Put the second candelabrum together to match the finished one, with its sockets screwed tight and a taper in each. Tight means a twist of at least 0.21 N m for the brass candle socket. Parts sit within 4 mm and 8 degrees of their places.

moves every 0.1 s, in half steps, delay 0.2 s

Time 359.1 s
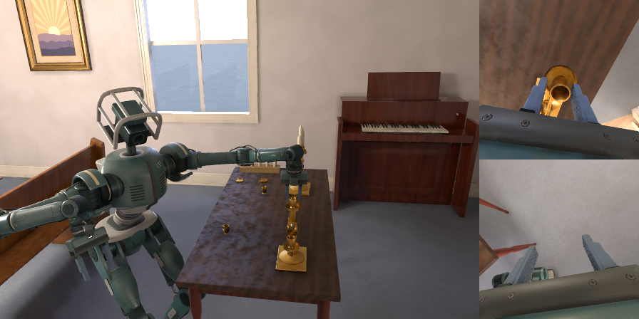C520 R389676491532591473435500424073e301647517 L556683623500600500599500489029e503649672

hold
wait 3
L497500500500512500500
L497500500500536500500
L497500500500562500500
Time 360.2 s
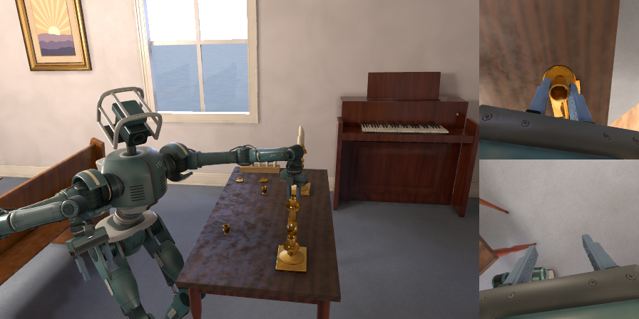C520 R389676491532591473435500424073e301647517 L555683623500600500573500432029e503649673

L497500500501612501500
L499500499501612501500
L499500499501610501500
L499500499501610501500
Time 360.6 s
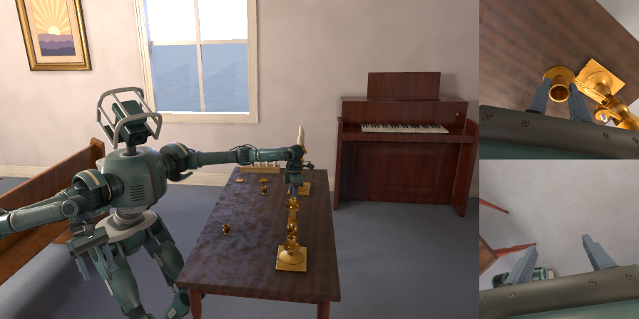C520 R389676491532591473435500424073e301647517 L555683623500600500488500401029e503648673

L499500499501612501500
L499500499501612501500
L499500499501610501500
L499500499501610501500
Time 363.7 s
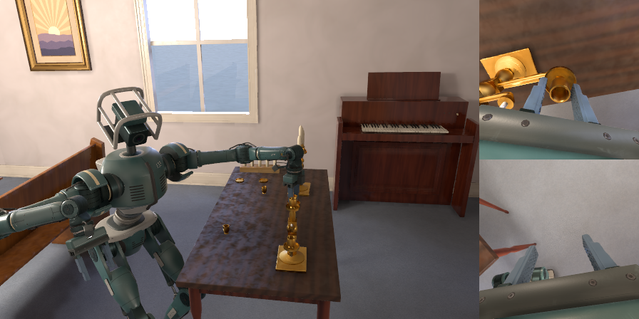C520 R389676491532591473435500424073e301647517 L555684623500600500558500581039e503646673

L500500500500444500500
L500500500500416500500
L500500500500398500500
L500500500500392500500
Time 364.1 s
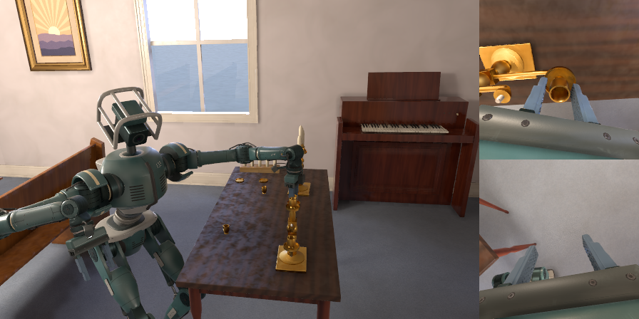C520 R389676491532591473435500424073e301647517 L555683623500600500531500595039e503646673

L500500500500392500500
L500500500500390500500
L500500500500390500500
L500500500500392500500
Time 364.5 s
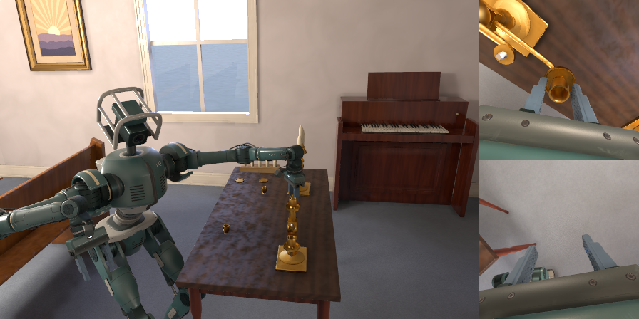C520 R389676491532591473435500424073e301647517 L555683623500600500452500588039e503647673

L500500500500392500500
L500500500500392500500
L500500500500390500500
L500500500500390500500
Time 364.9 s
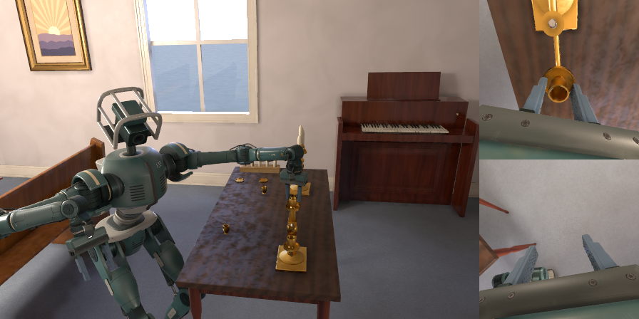C520 R389676491532591473435500424073e301647517 L555683623500600500403500524039e503648673

L500500500501392499500
L500500500501392499500
L500500500500390500500
L500500500500390500500
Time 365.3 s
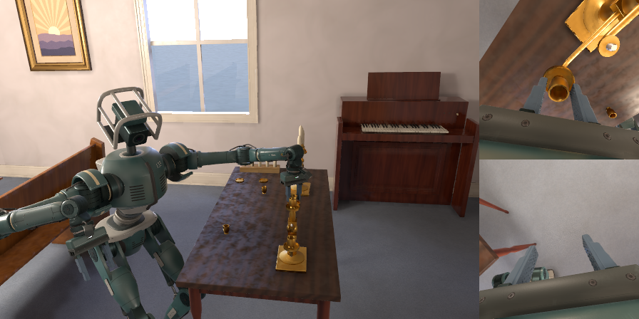C520 R389676491532591473435500424073e301647517 L555683623500600500417500445039e503648673

L500500500500392500500
L500500500500390500500
L500500500500390500500
L499502499500392500500
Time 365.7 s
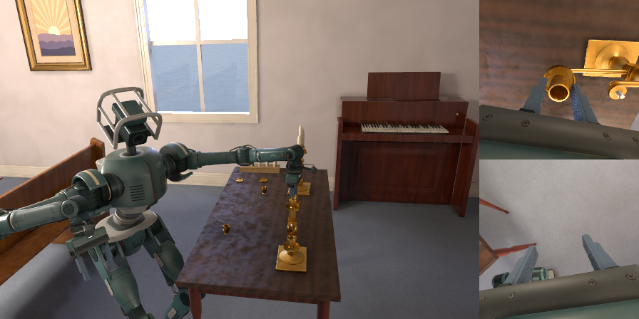C520 R389676491532591473435500424073e301647517 L555683623500600500485500401039e503649672

L499502499500392500500
L500500500501390499500
L500498500501396499500
L500500500500416500500
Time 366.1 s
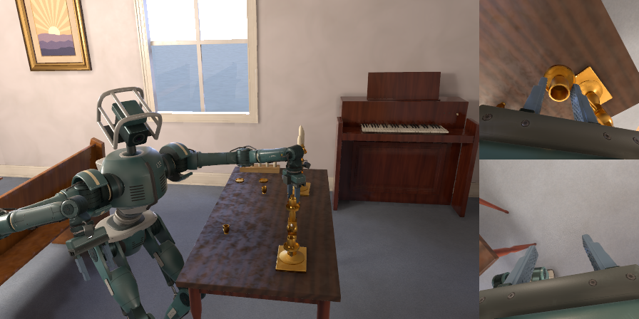C520 R389676491532591473435500424073e301647517 L555684623500600500571500429039e503650672

L500500500500436500500
L500500500500444500500
L500500500500450500500
L500500500500470500500
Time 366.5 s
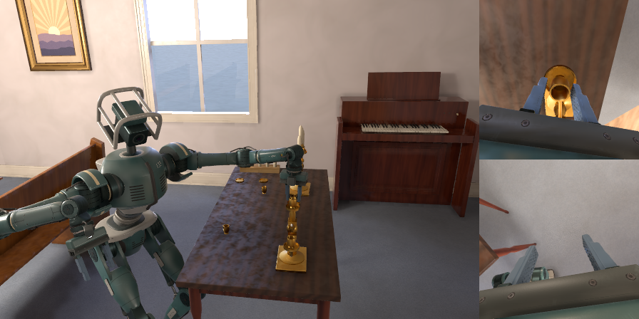C520 R389676491532591473435500424073e301647517 L555683623500600500597500477039e503651672

hold
hold
L500500500500500500461
hold
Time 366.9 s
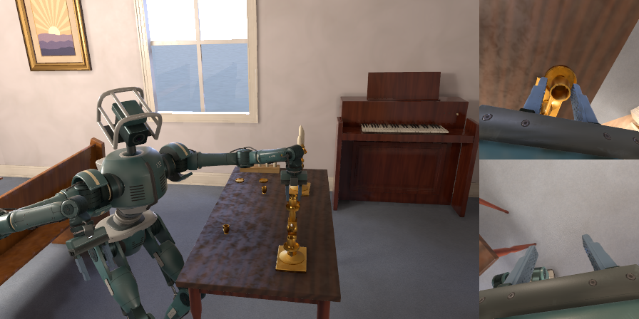C520 R389676491532591473435500424073e301647517 L555683623500600500599500490039e503651672

hold
hold
hold
hold
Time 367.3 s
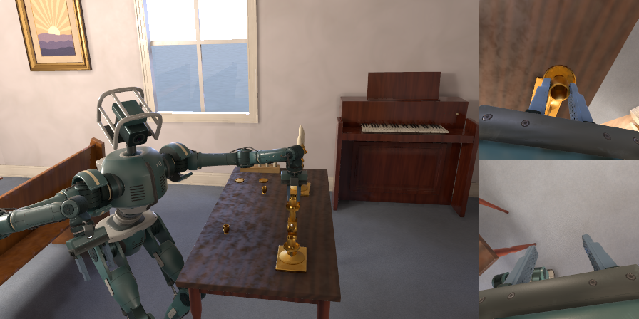C520 R389676491532591473435500424073e301647517 L555683623500600500600500490029e503651671

L499500501500508500500
L499500501500532500500
L499500501500558500500
L499500501499584501500
L500500500500602503500
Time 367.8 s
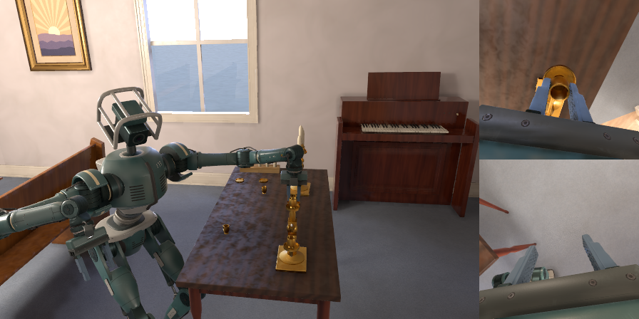C520 R389676491532591473435500424073e301647517 L555683623500600500597500474029e503651672

L500500500501608501500
L500500500501608501500
L500500500501608501500
L500500500501610501500
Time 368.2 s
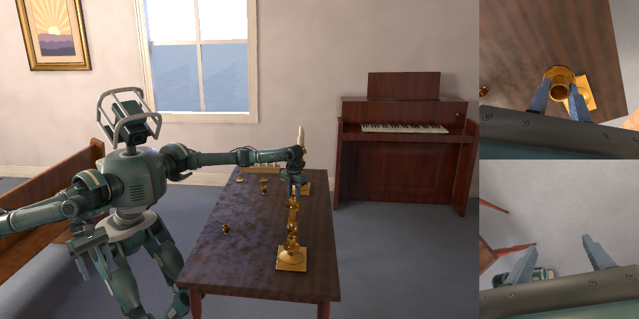C520 R389676491532591473435500424073e301647517 L555683623500600500552500415029e503650672

L500500500501610501500
L501500499501610501500
L501500499501610501500
L500500497501608501500
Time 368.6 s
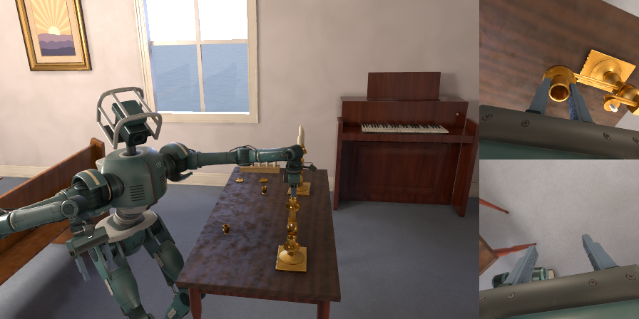C520 R389676491532591473435500424073e301647517 L555683623500600500472500404029e503649673

L500500497501608501500
L500500497501610501500
L500500497501610501500
L500500497501610501500
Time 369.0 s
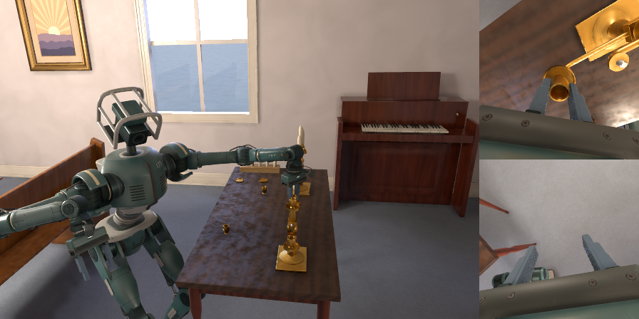C520 R389676491532591473435500424073e301647517 L555683623500600499411500455029e503649673

L499500496501610501500
L499500496500610500500
L497500497500610500500
L497500497500602500500
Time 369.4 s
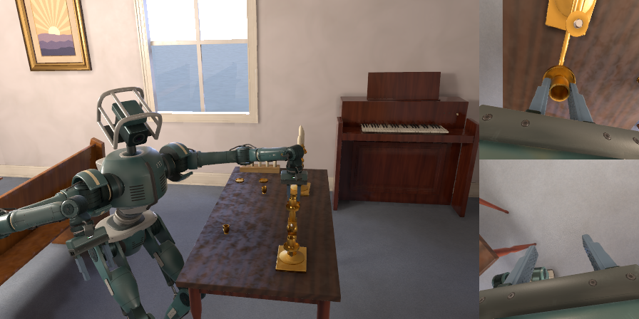C520 R389676491532591473435500424073e301647517 L556684623500600499407500536029e503648673

L497500497500574500500
L497500497500546500500
L497500497500534500500
L497500497500532500500
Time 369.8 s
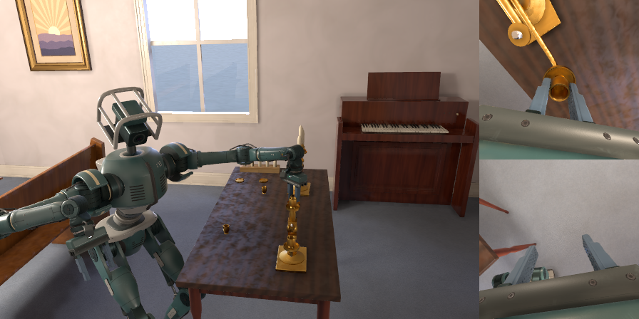C520 R389676491532591473435500424073e301647517 L556684623500600500447500585029e503647673

L497500497500534500500
L497500497500534500500
L496500499500532500500
L496500499500530500500
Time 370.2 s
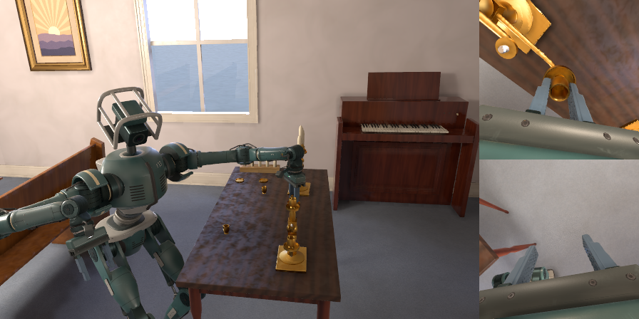C520 R389676491532591473435500424073e301647517 L556684623500600500473500596029e503647673

L496500499500524500500
L496500499500516500500
L500500500500500500500
hold
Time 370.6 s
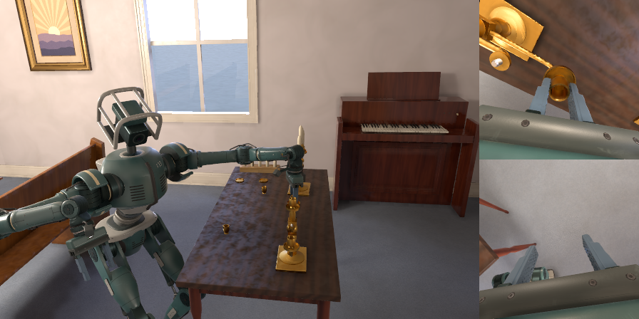C520 R389676491532591473435500424073e301647517 L556684623500600500489500599029e503647673

hold
hold
hold
L500500500500498500540
L500500500500498500540
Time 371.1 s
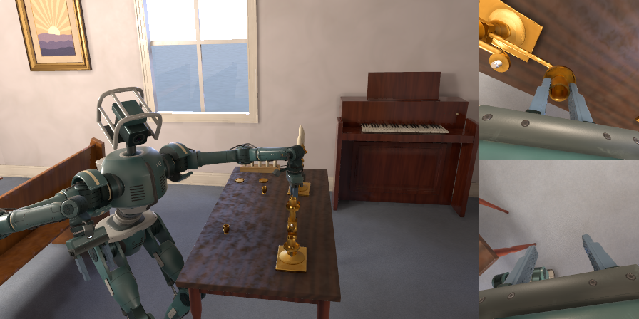C520 R389676491532591473435500424073e301647517 L556684623500600500488500599029e503647673

L500500500500498500540
hold
hold
hold
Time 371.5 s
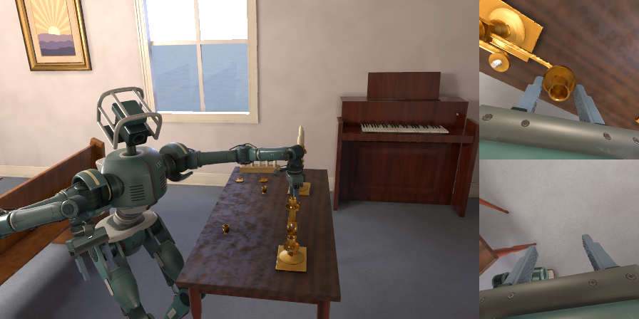C520 R389676491532591473435500424073e301647517 L556684623500600500487500599060e503647673

hold
hold
hold
L500490500500496500500
L500476500500490500500
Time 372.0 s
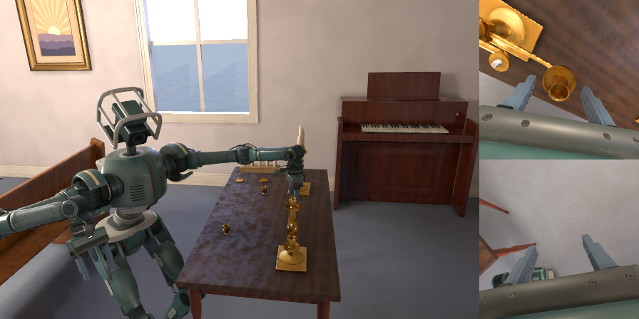C520 R389676491532591473435500424073e301647517 L556683623500600500487500599073e503647673

L497460503500482503500
L496446510500472506500
L495448521497466506500
L492464535497464506500e494476528
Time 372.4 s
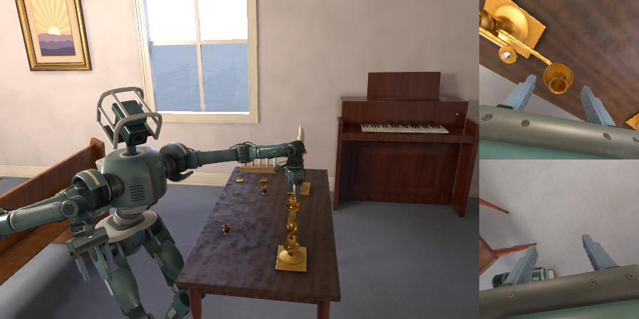C520 R389676491532591473435500424073e301647517 L555675624498600499473500596073e503644671

L489486549497464506500
L488504559497464506500
L486516566497464506500
L486520569497464506500
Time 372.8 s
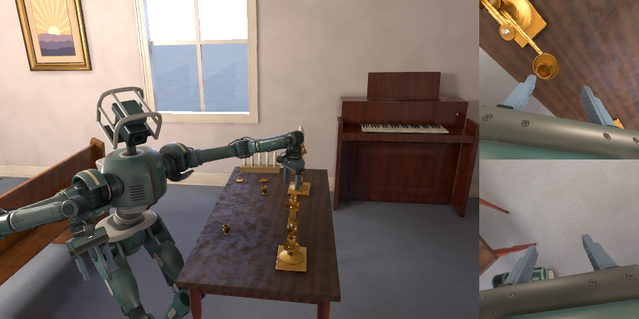C520 R389676491532591473435500424073e301647517 L553671634494600496448501585073e501642681

L486524572497464506500
L486524572494462506500
L486524572494462506500
L486524572496464504500
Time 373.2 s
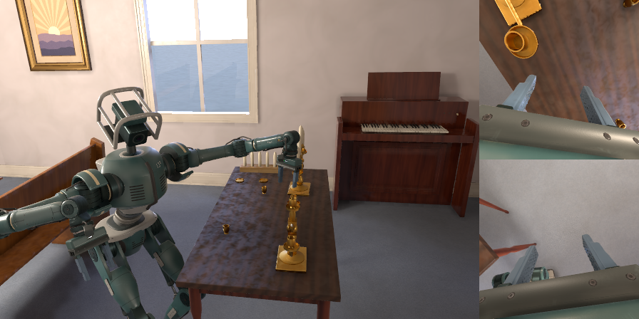C520 R389676491532591473435500424073e301647517 L550676650492599491426501567073e496645696

L486524572496464504500
L486524572494462503500
L486524572494464503500
L488524573494464503500
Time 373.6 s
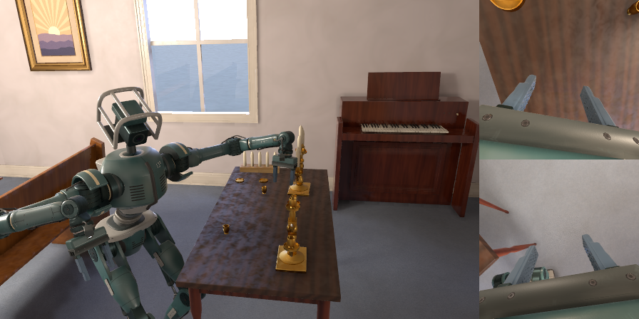C520 R389676491532591473435500424073e301647517 L547682668494599484408501540073e488647710

L489524572494462503500
L488524573494462503500
L488526573493464501500
L489524572493464501500
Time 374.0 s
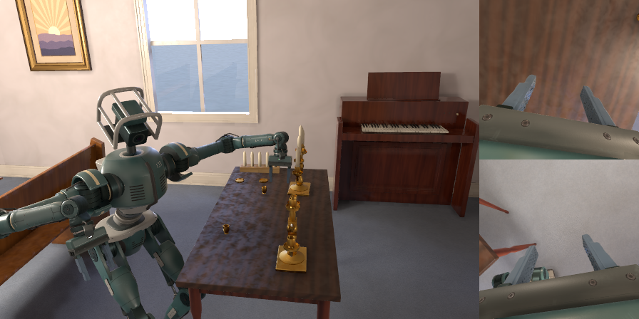C520 R389676491532591473435500424073e301647517 L544687684497598478401500513073e478647721

L489524572494464500500
L488524573494462500500
L488524573494462500500
L490524573493462498500
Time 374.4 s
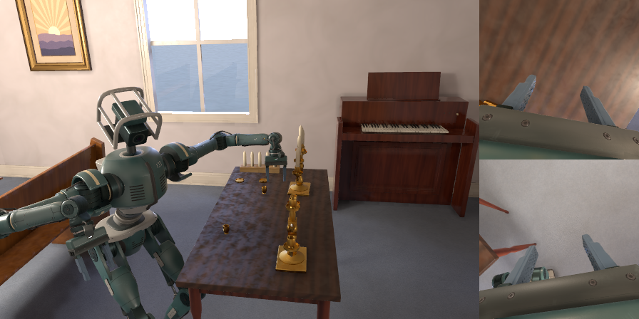C520 R389676491532591473435500424073e301647517 L542692698503597474401500488073e467645729

L490524573493464498500
L489522575496464499500e460504519
L489524575496462499500
L490524573494462497500
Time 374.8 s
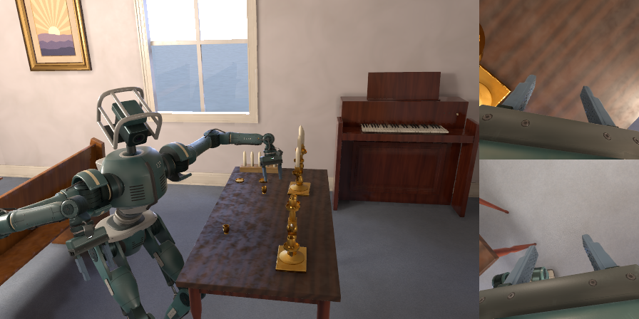C520 R389676491532591473435500424073e301647517 L539697714512595472408500461073e458644733

L490524573496464496500
L490524576496464496500
L490522576496462496500
L490522576496462496500
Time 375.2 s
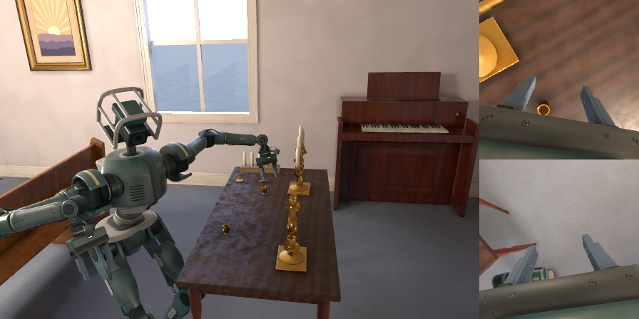C520 R389676491532591473435500424073e301647517 L537703731523594473423500436073e451644736

L489524575496464496500
L490524576497464494500
L490522576497462494500e483514505
Re501502499 L490522576497462494500e487518504
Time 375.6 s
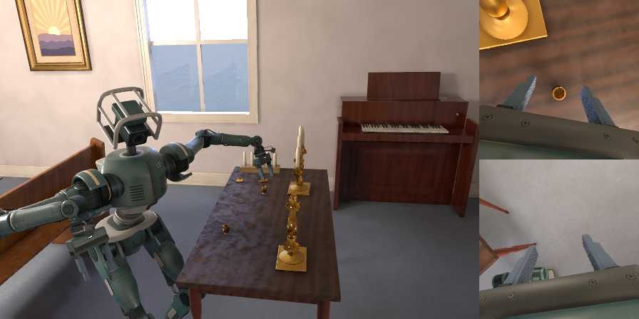C520 R389676491532591473435500424073e301647517 L535708748533592478444500417073e446645738

L490524576497464494500
L489524578500464494500
L490524579500462494500
L490522576500462494500
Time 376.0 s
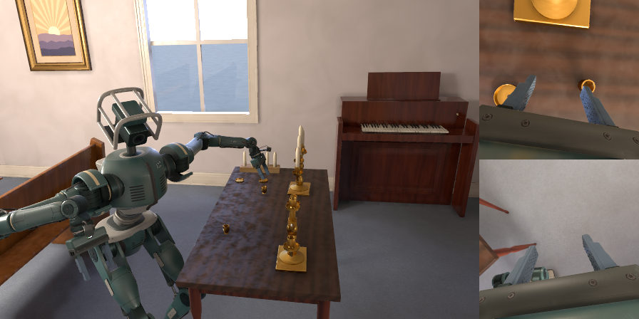C520 R389676491532591473435500424073e301647517 L533713765542590486470500405073e444649738

L490524573500464494500
L489528572500464494500
L493526556500468494500
L497522537501476496500
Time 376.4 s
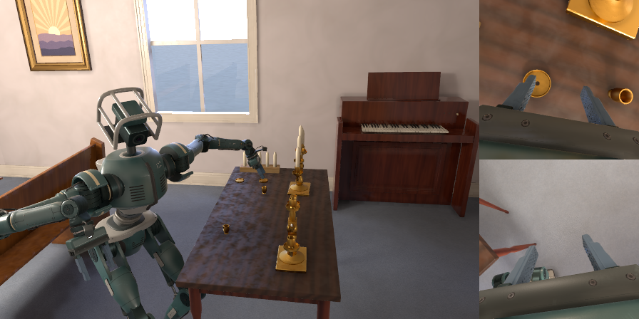C520 R389676491532591473435500424073e301647517 L530720783548587500501499400073e446653738

L498516518503486497500
L498506507501494499500
hold
hold
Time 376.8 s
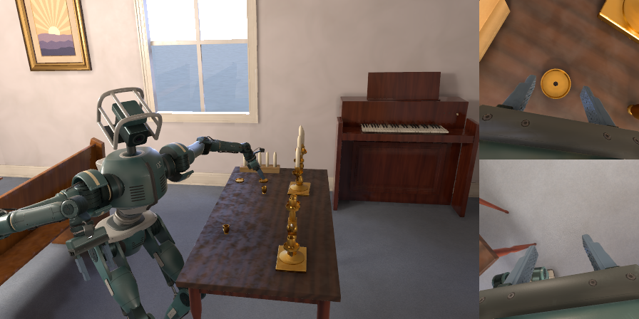C520 R389676491532591473435500424073e301647517 L530722786550586505510500401073e447655738

L500502500
L504506501
L508512503500502500500
L508522503
L508528506500502500500
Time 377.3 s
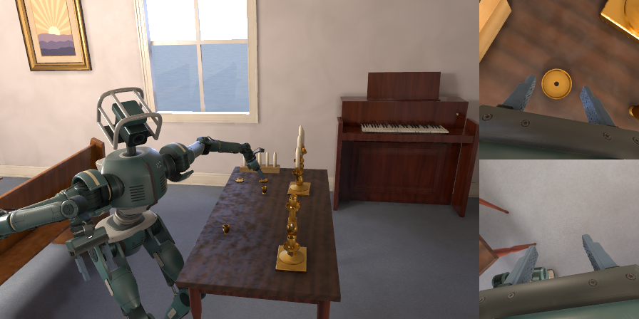C520 R389676491532591473435500424073e301647517 L530723787550586505510500400073e448656737

L507524504
L503516500
L500508500
hold
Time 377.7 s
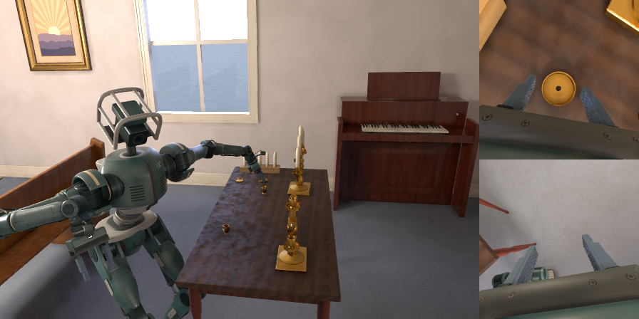C520 R389676491532591473435500424073e301647517 L532729787550587504509500400073e453660735

hold
hold
L500500500500500500460
L500500500500500500460
L500500500500500500460
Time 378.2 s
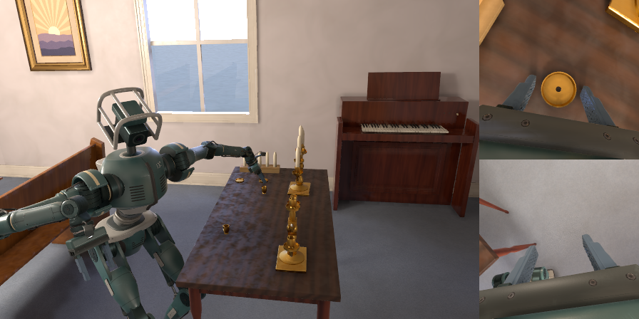C520 R389676491532591473435500424073e301647517 L532729787550587504509500400073e453660735

L500500500500500500460
L499500501500500500460
L499500501500500500490
L500500500500500500490
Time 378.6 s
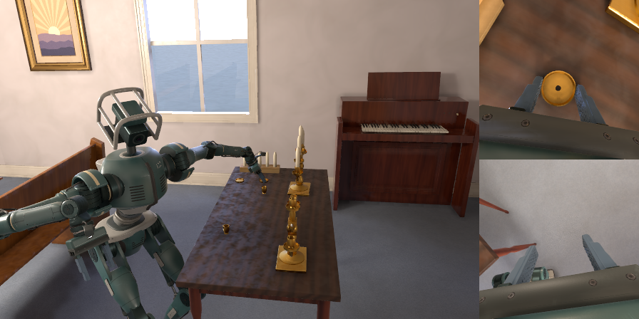C520 R389676491532591473435500424073e301647517 L532729787550587504508500400053e453660735

L500500500500500500490
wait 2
L500494497
L499482493500502500500
L502472473500506500500
L504466441499514501500e457466516
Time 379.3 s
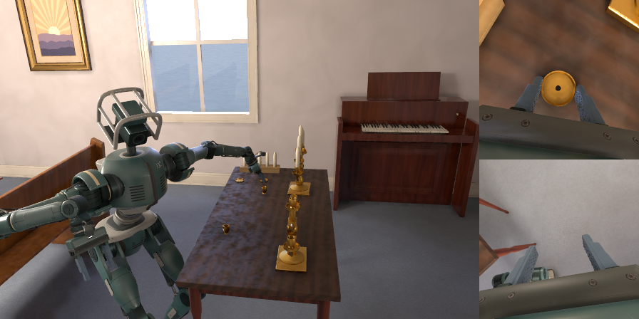C520 R389676491532591473435500424073e301647517 L532728787550587504508500400053e451659736

L506460417499520501500
L504456407500522500500
L504458401500522500500
L506456400497522500500
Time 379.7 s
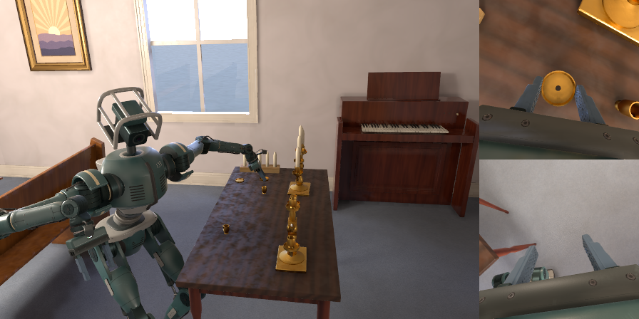C520 R389676491532591473435500424073e301647517 L533720774549587499497500400053e442650739

L507456401497522500500
L507456401499524499500e484478501
L506458402500524500500e489482500
L507460401499522501500e496482499
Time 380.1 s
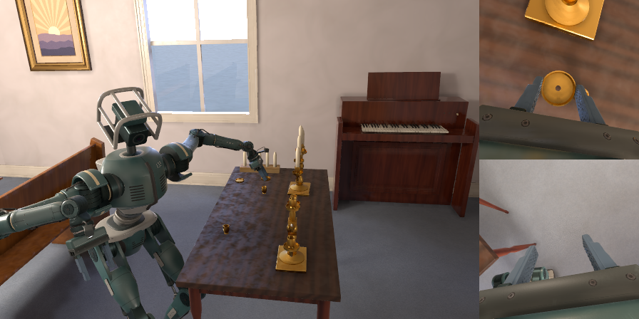C520 R389676491532591473435500424073e301647517 L534710752549587490480500402053e437642740

L507462401499522501500
L507462401499522501500
L507464398499520499500
L509466397499520499500
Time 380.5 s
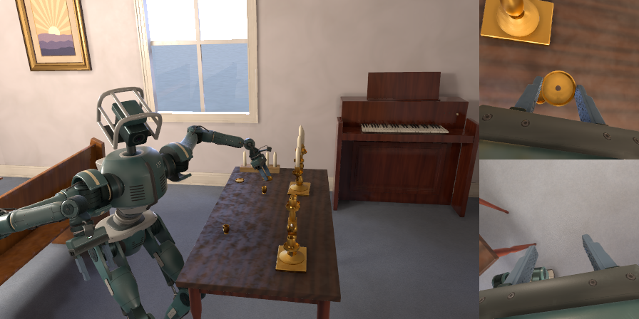C520 R389676491532591473435500424073e301647517 L535701730546587482464500407053e437638739

L509468397500520500500
L509470400499520501500e533500493
L510470398499520501500e535508493
L510468398499520499500
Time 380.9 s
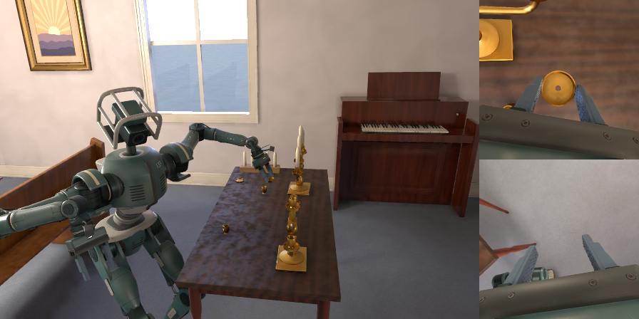C520 R389676491532591473435500424073e301647517 L537694707543587476450500413053e443636738

L509470400499520499500
L507470398500520500500
L509470397500522500500
L510470398500520500500
